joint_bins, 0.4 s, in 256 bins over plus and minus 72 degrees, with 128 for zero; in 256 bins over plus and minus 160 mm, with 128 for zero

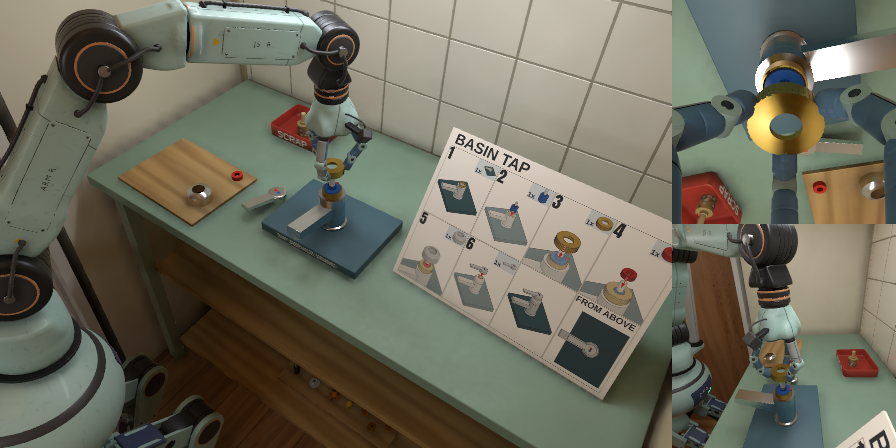R joints 28 21 73 5 76 -165, 480 -244 173, 0 -1 -100, -72 69 -1, 40, tips 0 -27 146, 26 15 146, -23 14 146. Torso joints 143. Base. Camera -186 -751 823, 58 43 -69, 60 -80 0

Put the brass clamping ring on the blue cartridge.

127 130 136 128 118 127 45 128 127 129 128 126 128 128 128 128 128 128 128 128
